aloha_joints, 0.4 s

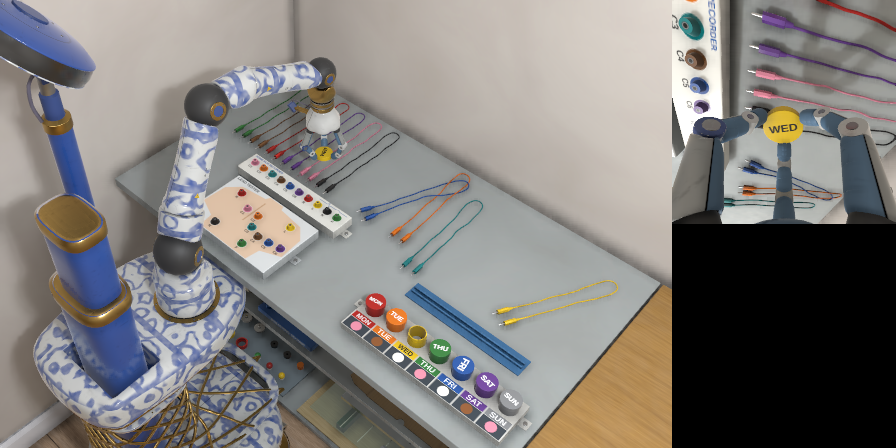R joints -24 27 -32 84 14 71 8, 559 6 80, 3 -2 -100, 95 -30 4, 41, tips 0 -30 146, 24 14 145, -24 14 145. Torso joints 345. Base. Camera -625 -1068 1487, 52 45 -73, 67 -74 2
[-0.415, 0.473, -0.558, 1.462, 0.241, 1.244, 0.142, 0.29, 0.000, -0.030, 0.146, 0.024, 0.014, 0.145, -0.024, 0.014, 0.145, 0.345, 0.000, 0.000, 0.000]

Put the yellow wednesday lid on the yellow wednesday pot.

[-0.294, 0.347, -0.595, 1.646, 0.175, 1.168, -0.081, 0.19, 0.000, -0.020, 0.143, 0.013, 0.008, 0.141, -0.013, 0.007, 0.141, 0.345, 0.000, 0.000, 0.000]
